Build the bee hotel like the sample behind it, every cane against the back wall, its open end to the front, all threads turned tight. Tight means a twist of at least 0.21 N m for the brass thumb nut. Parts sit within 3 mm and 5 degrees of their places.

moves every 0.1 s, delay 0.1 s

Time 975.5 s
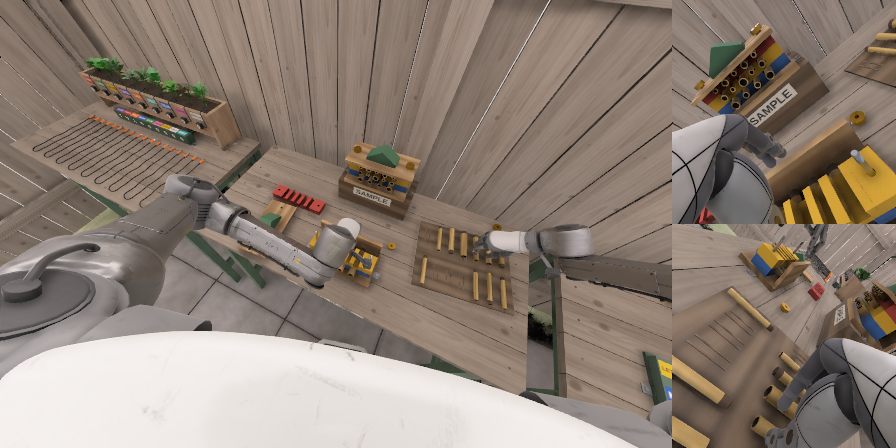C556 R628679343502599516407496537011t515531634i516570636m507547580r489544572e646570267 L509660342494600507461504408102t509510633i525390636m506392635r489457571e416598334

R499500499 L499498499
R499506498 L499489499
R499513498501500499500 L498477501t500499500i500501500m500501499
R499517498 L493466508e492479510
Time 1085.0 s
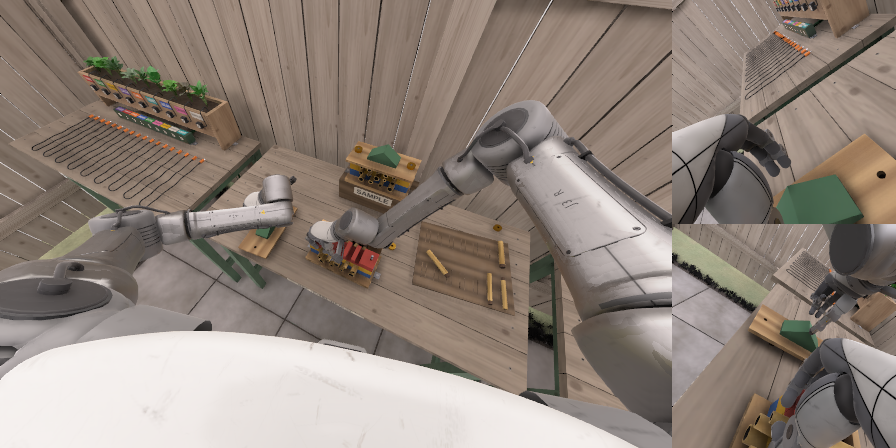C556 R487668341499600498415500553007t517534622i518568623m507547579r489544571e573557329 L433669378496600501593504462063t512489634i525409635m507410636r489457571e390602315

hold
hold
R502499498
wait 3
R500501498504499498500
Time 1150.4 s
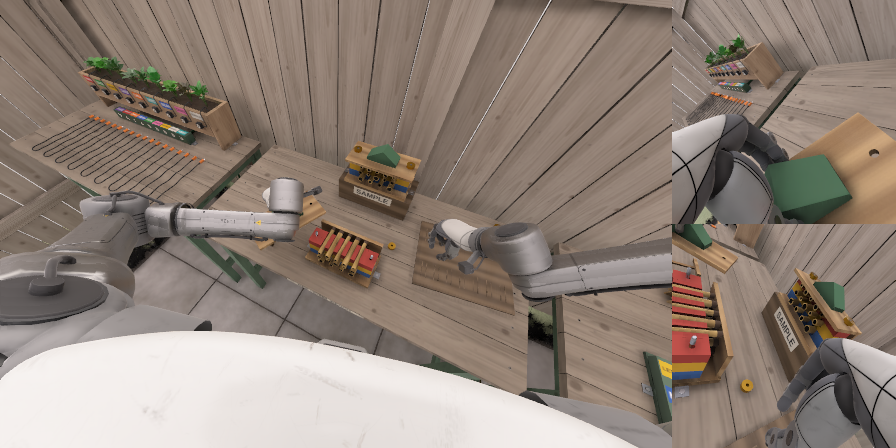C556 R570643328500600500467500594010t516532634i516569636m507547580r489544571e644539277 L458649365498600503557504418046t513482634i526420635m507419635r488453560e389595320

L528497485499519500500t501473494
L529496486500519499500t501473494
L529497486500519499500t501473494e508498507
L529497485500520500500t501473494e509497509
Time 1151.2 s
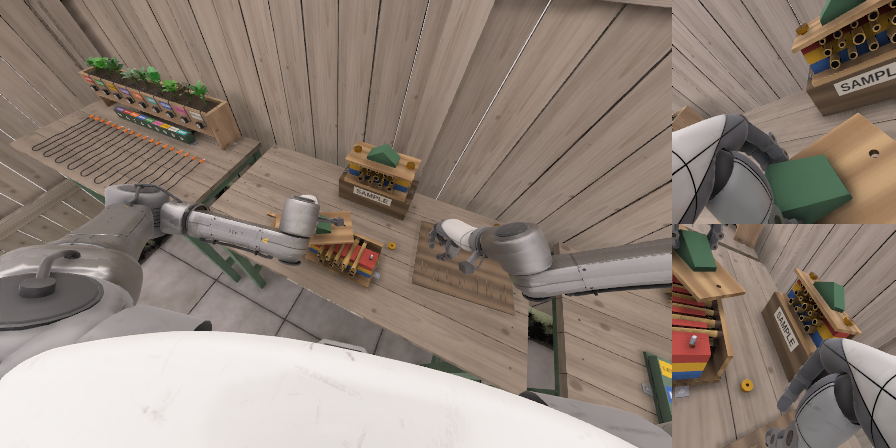C556 R570642328500600500467500594010t516532634i516569636m507547580r489544571e644539277 L483647354499600504505504400046t513482634i526420635m507419635r488453560e396595326

L528497485499519500500t501473494e511497509
L529497486499519500500t501473494e512496510
L529497486500519499500t501473494e513496510
L528496486500519499500t501473494e512495510
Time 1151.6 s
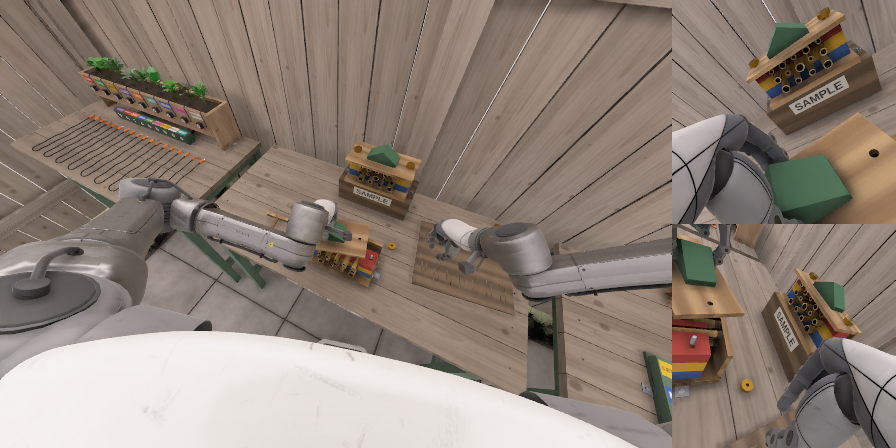C556 R570643328500600500467500594010t516532634i516569636m507547580r489544571e644539277 L495646348500600503477503403046t513482634i526420635m507419635r488453560e401594330

L522503488500515499500t501473494e510499506
L513511493500509499500t501473494
L505513496500504500500t501473494
Lt501473494
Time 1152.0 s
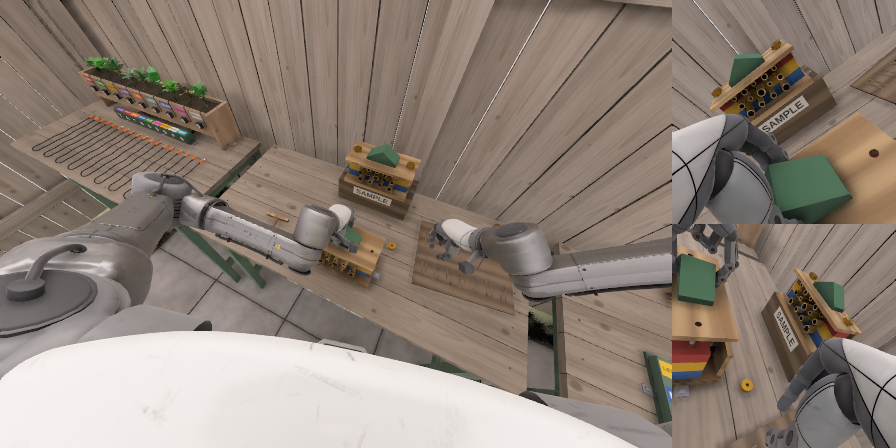C556 R570642328500600500467500594010t516532634i516569636m507547580r489544571e644539277 L505648344501600504457504410046t513482634i526420635m507419635r488453560e405594332

Lt501473494
L499498500500500499500t501473494
Lt501473494
Lt501473494
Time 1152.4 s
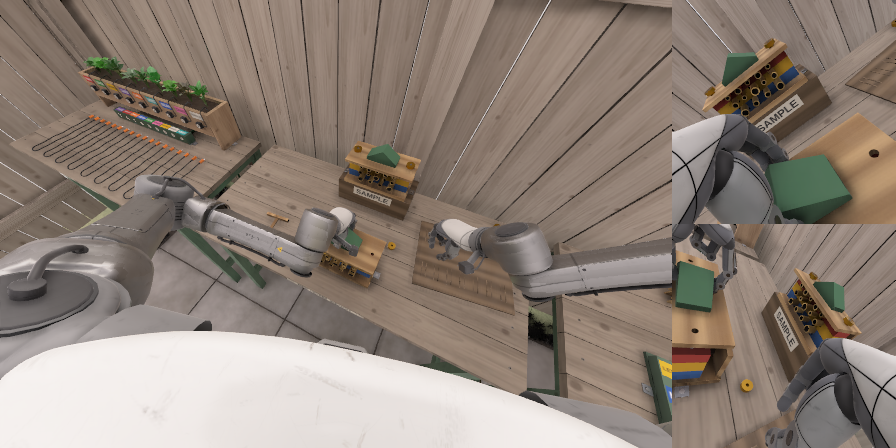C556 R570642328500600500467500594010t516532634i516569636m507547580r489544571e644539277 L505650343501600503456504410046t513482634i526420635m507419635r488453560e405595332

L499499499t501473494
L499500499t501473494
L499502500499499500500t501473494
L499504500t501473494
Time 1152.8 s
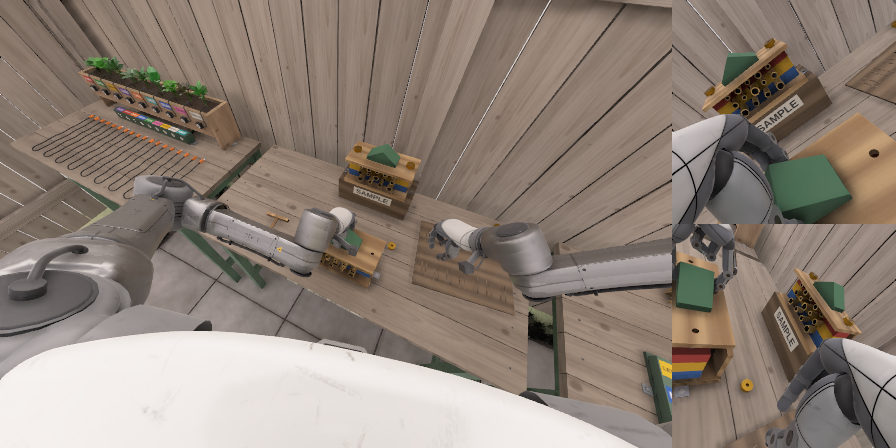C556 R570642328500600500467500594010t516532634i516569636m507547580r489544571e644539277 L505650343502600503456504410046t513482634i526420635m507419635r488453560e405595331

L499504500t501473494
L499504499t501473494m499513497
L499504499t501473494
L499505499t501473494
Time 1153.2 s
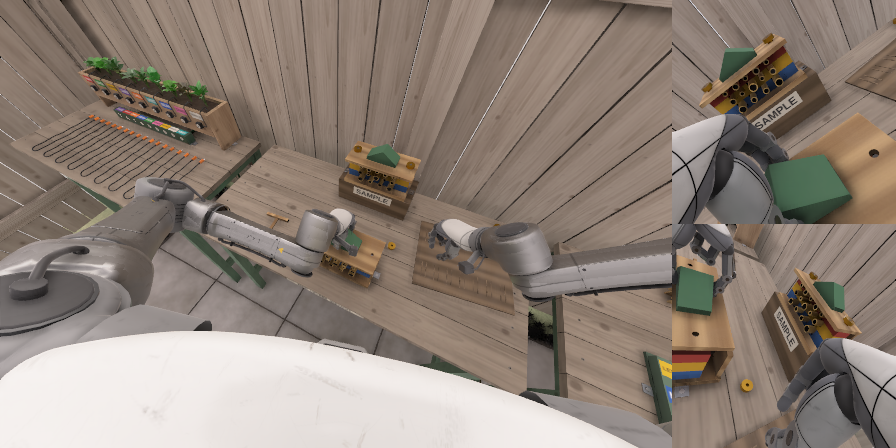C556 R570642328500600500467500594010t516532634i516569636m507547580r489544571e644539277 L505653344501600502457503410046t513482634i526420635m507419636r488453560e405596331

L499505499t501473494
L499504499t501473494
L499504499t501473494
L499504499t501473494
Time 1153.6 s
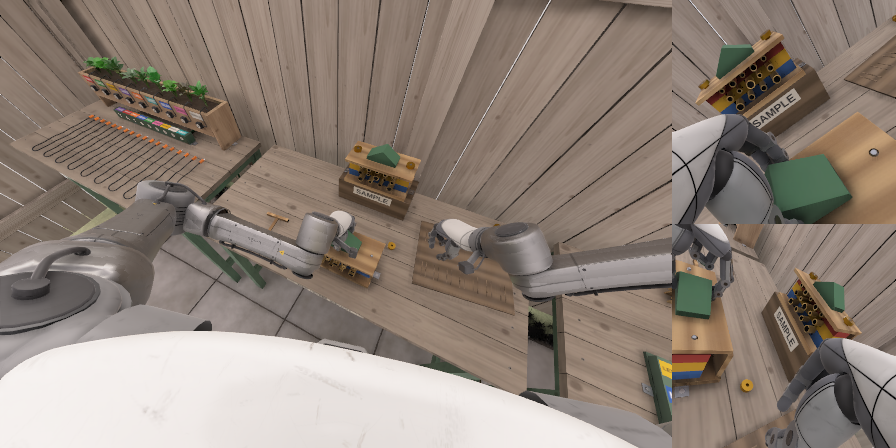C556 R570642328500600500467500594010t516532634i516569636m507547580r489544571e644539277 L505655344501600502457503410046t513482634i526420635m507419636r488453560e405597330

L499504499t501473494
L499503499t501473494
Lt501473494
Lt501473494
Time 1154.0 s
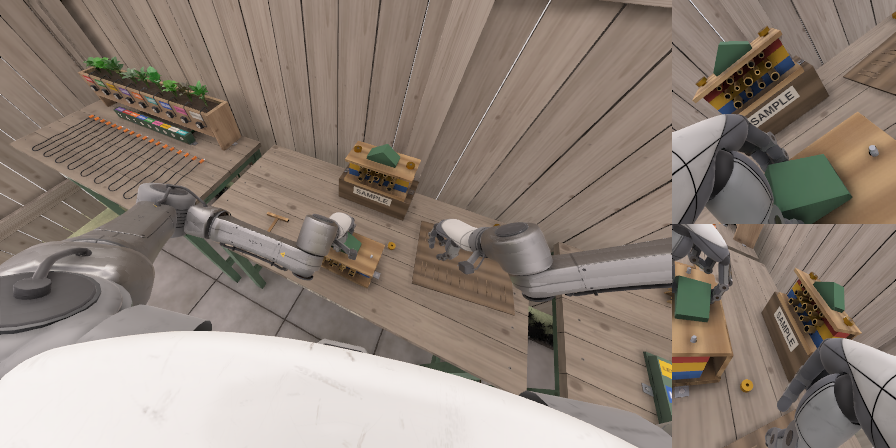C556 R570642328500600500467500594010t516532634i516569636m507547580r489544571e644539277 L505657344501600502457503410046t513482634i526420635m507419636r488453560e405598329

Lt501473494
Lt501473494
L500500499t501473494
L500502499500501500500t501473494
L500503499t501473494
L499501499t501473494
Lt501473494
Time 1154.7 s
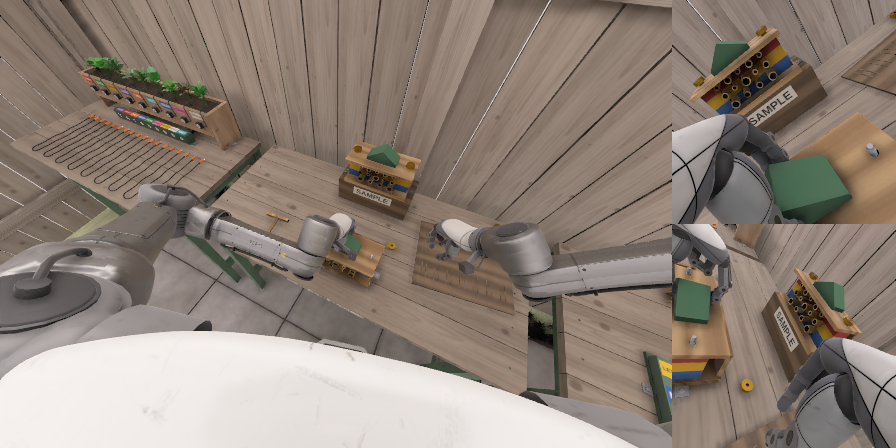C556 R570642328500600500467500594010t516532634i516569636m507547580r489544571e644539277 L506658344501600502456503410046t513482634i526420635m507419636r488453560e405599329

Lt501473494
Lt501473494
Lt500473494
L499500499t500482497i499508499m500509498
Lt500496500i500502500m500502500
Lt500501500i500499500m500499500
hold
Lt500500499i500499500m500499500
Lt500501500i500499500m500499500
Lt500503500i500496500m500496500
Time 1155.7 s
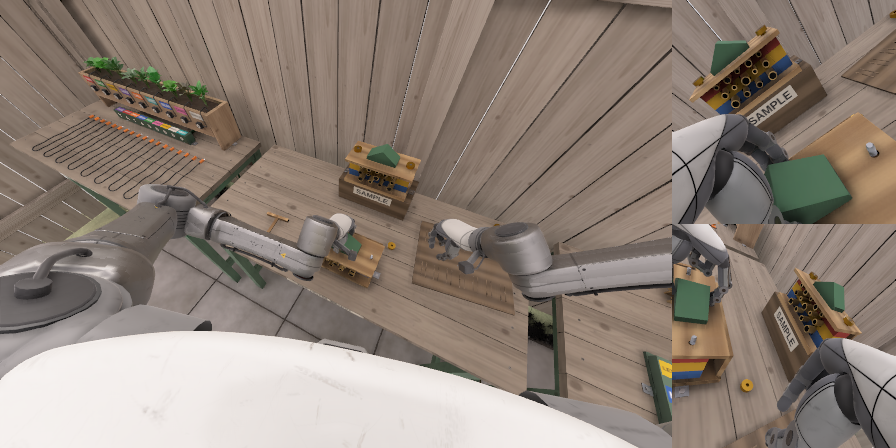C556 R570642328500600500467500594010t516532634i516569636m507547580r489544571e644539278 L506658344501600502456503410051t513485634i526418635m507418636r488453560e405599329

Lt499505500i500494500m500493499r500502504
Lt500503500m500495499r501503507
Lt500501500r501503507
Lt500498500r500501506
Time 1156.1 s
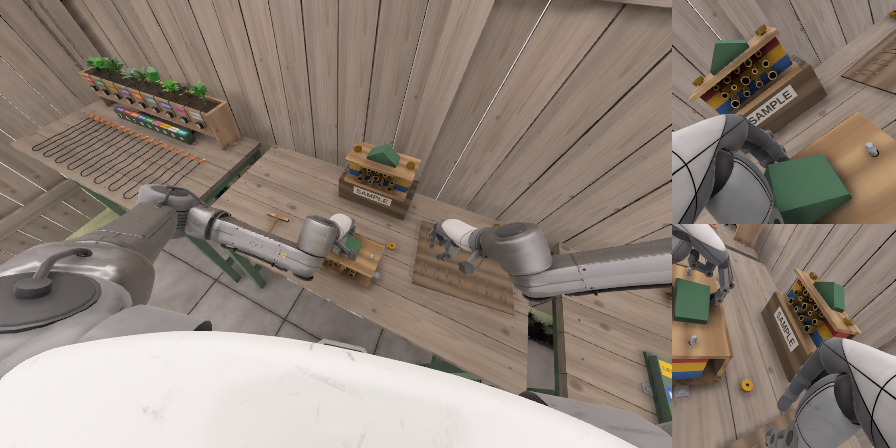C556 R570642328500600500467500594010t516532634i516569636m507547580r489544571e644539277 L506658344501600502456503410060t512489634i526412635m507412635r489456565e405599329

Lr500500504
Lr500500503
hold
hold
Lr500500501
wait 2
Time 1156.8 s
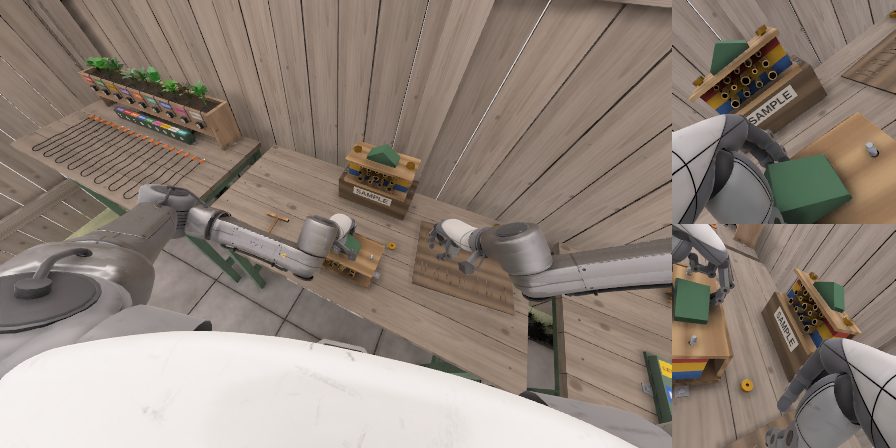C556 R570642328500600500467500594010t516532634i516569636m507547580r489544571e644539277 L506658344501600502456503410059t512487634i526412635m507412635r489456571e405599329

R494506506500501500500t500499500i500501499 L499489499e501492505
R489514515i500502499 L499478500e500486509
R484523524500502500500t500498501i500503500 L496467505500502500500e495477512
R481529529500503500500t500498500 L491462511500504500500e488470512
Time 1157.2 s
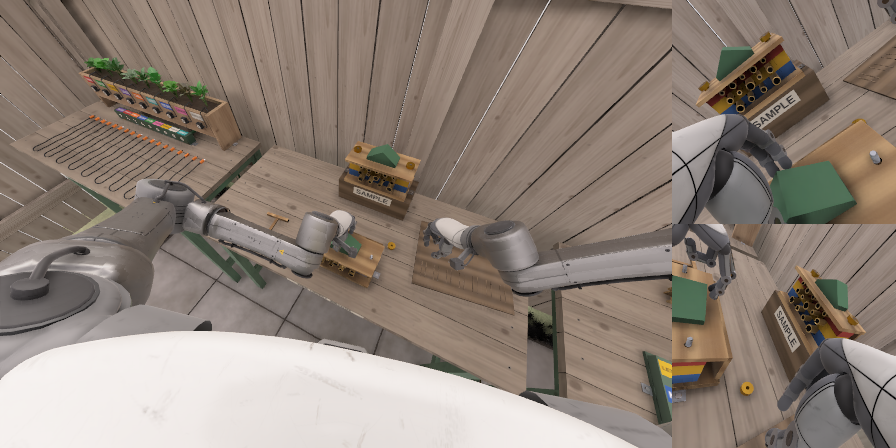C556 R568647332500600500468500595011t515531634i517570635m507547580r489544571e642542282 L505653344501600502456503410059t512487634i526412635m507412635r489456572e405596331

R478533532501504500500t500496500i500504500 L483467522500509500500e476461508
R477534534501504500500t500498500i500501500 L475478532500513500500e467456502
R476535534501504500500t499496500i499504500 L470489538500515500500
R477535533501503500500t500498500i500502500 L469496540499516500500
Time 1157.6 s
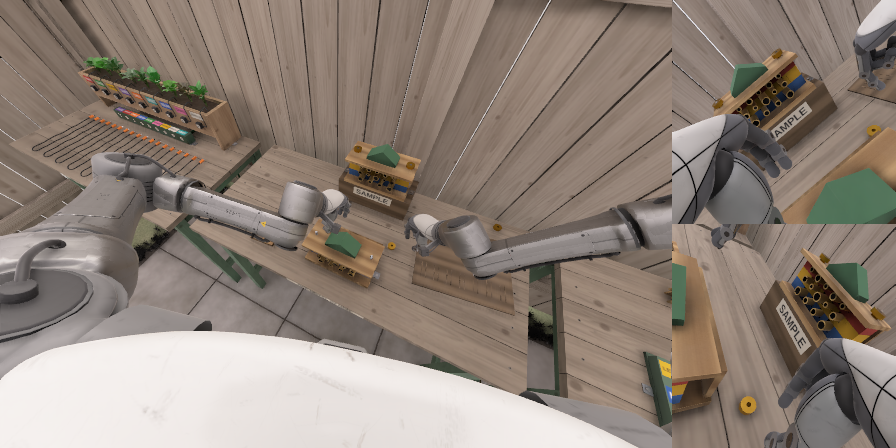C556 R559661346500600499473501596016t515528634i517573635m507547580r489544571e632554295 L498641354501600503443503418059t512487634i526412635m507412635r489456572e396581333

R483537525501503500500t500497500i500504500e474536518 L469500541499516500500
R490538517e479533511 L469501542500516500500
R496532507501501500500 L470501541500516500500
R499523501t500499500 L470500541500516500500
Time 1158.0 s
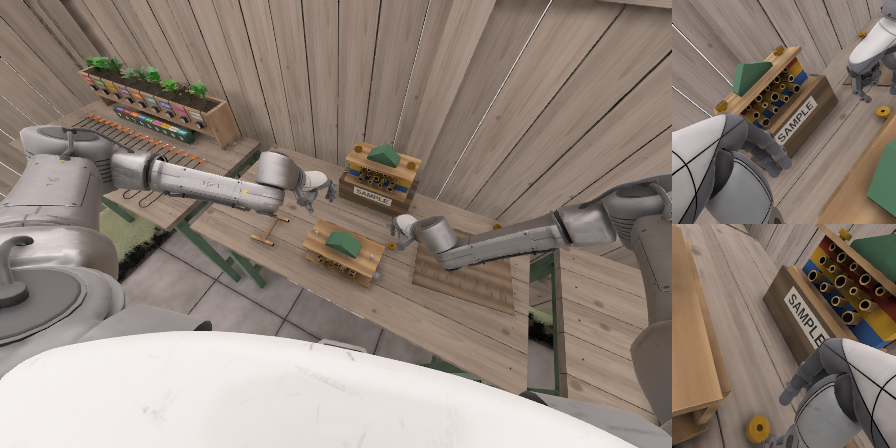C556 R553676355500600499476501597021t514525634i517577635m507547580r489544571e622568303 L486642371501600501426501433059t512487634i526412635m507412635r489456572e386566331

R501512499 L470500540499516500500
R501504499 L472499538499516500500
L479498530500512500500e522455517
L486498520501507501500e524464516
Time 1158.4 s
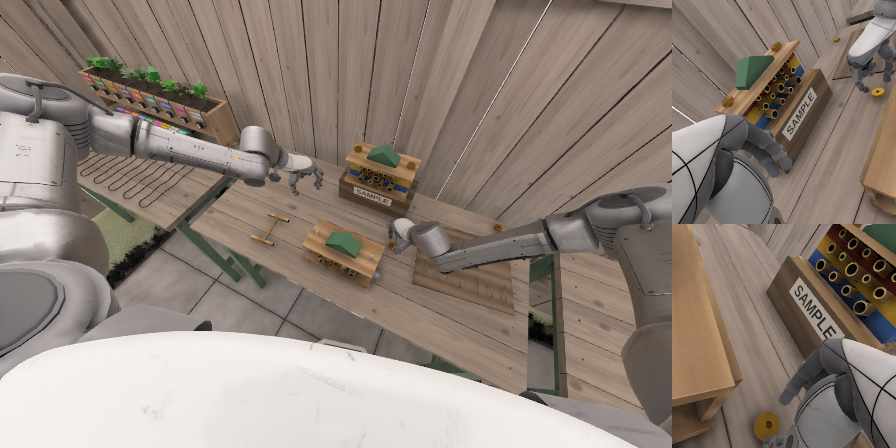C556 R553681356500600500477500597021t514525634i517577635m507547580r489544571e620574303 L474642388501600500412501452059t512487634i526412635m507412635r489456572e386549334

L490499513501505501500e526469515
L490499512500505501500e527472514
L490499513500505501500e519488510
L492499512500506501500
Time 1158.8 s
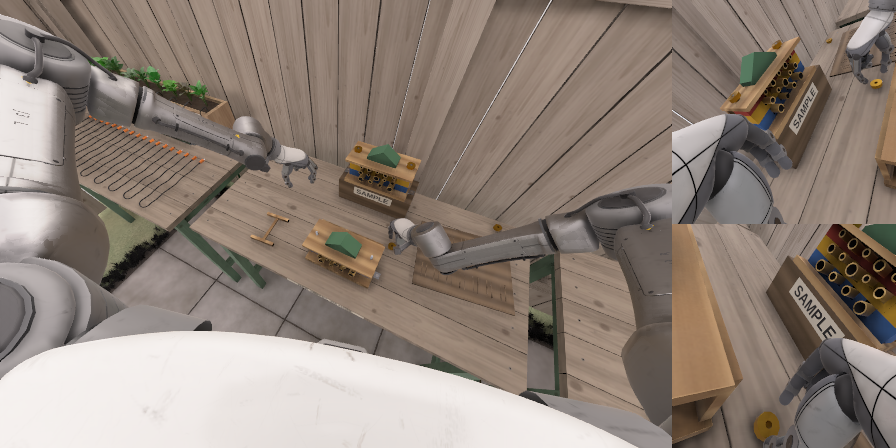C556 R553681356500600500477500597021t514525634i517577635m507547580r489544571e620574303 L468642395501600500409501459059t512487634i526412635m507412635r489456572e395536339

L488500516500508501500
L483500520500509501500
L488499514500506500500
L496499504
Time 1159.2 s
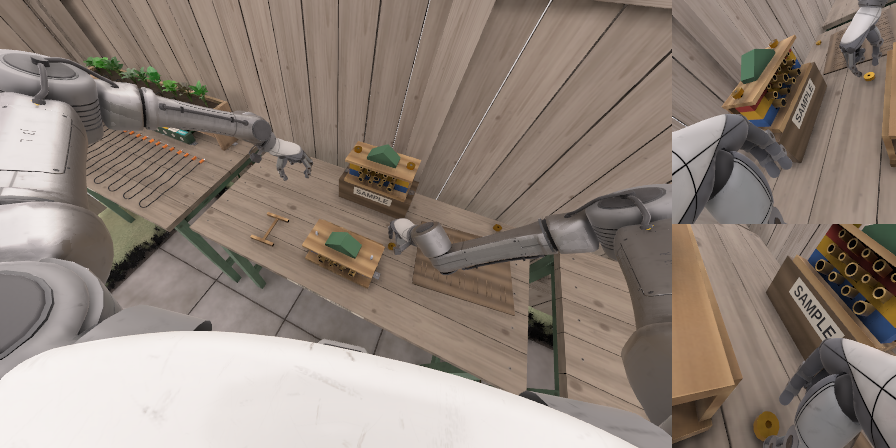C556 R553681356500600500477500597021t514525634i517577635m507547580r489544571e621574302 L463642403500600500405501469059t512487634i526412635m507412635r489456572e393544338

hold
R501499498
hold
hold
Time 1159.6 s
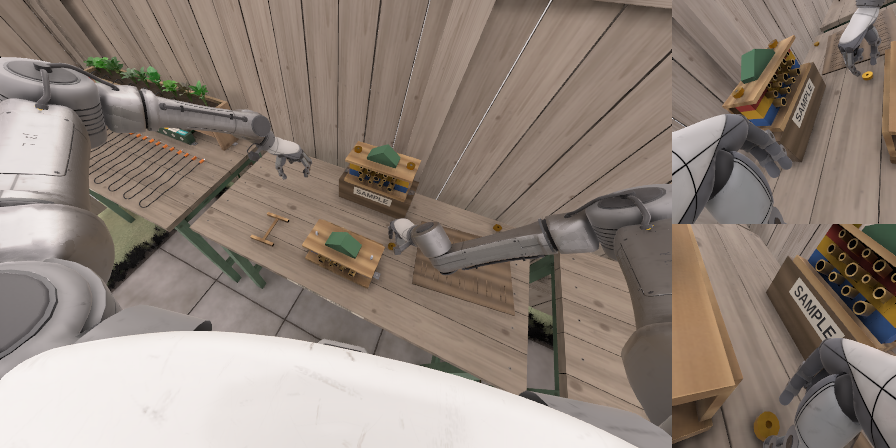C556 R553681355500600500477500597021t514525634i517577635m507547580r489544571e620574303 L463642403500600500405501470059t512487634i526412635m507412635r489456572e392546338

R500506500
R500514501
R500517500
R500516499
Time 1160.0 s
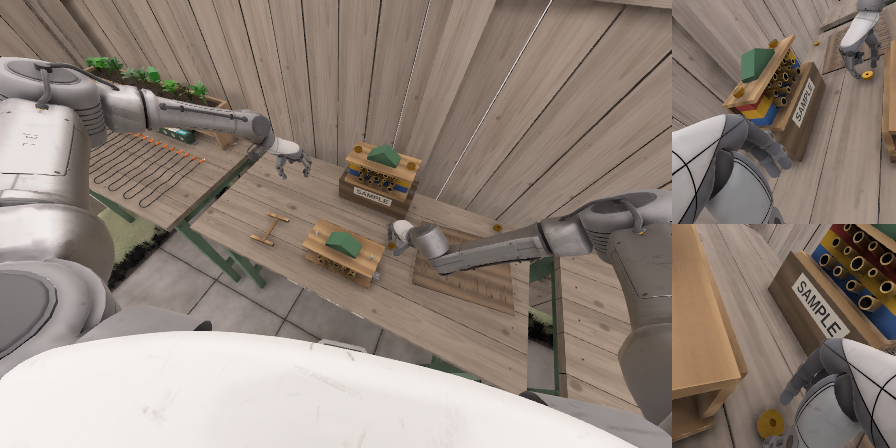C556 R553685356500600500477500597021t514525634i517577635m507547580r489544571e620576302 L463643403500600500405501470059t512487634i526412635m507412635r489456572e393546338

R500509499
R500503499
hold
Rt500502500i499499500
Rt501505500i500495500
